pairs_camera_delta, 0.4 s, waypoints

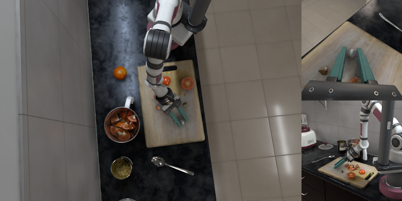R 134 89 1044, 50 67 55, -76 65 -10, 26. Camera 1077, 0 -15 -99

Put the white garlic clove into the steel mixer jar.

position x=+0 y=+0 z=+0 grip=-6
